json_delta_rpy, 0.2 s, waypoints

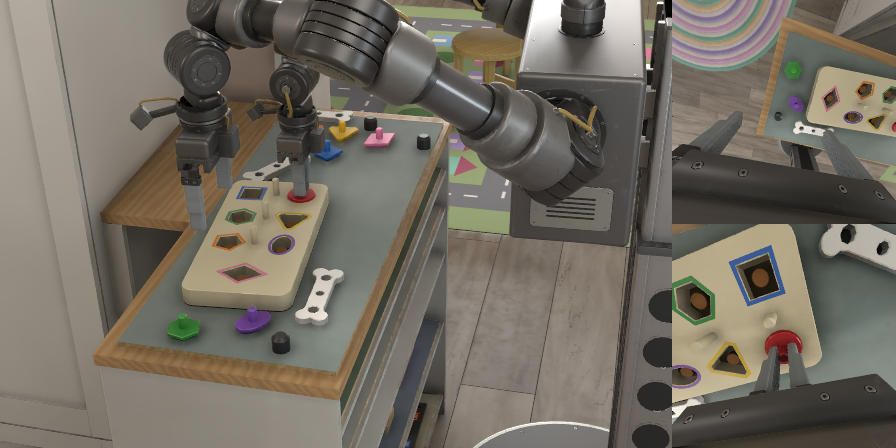R 523 -81 61, 0 0 -100, -4 -100 0, 13. L 541 331 258, 0 0 -100, 0 -100 0, 110. Base. Camera 44 1634 1024, 20 -84 -51, -98 -22 -4

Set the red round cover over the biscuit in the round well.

{"right": {"position": {"x": 0.1, "y": -0.2, "z": 0.0}, "rotation": {"roll": 0.1, "pitch": -0.1, "yaw": 0.0}, "grip": 0.28}, "left": {"position": {"x": -0.1, "y": -0.3, "z": 0.1}}}
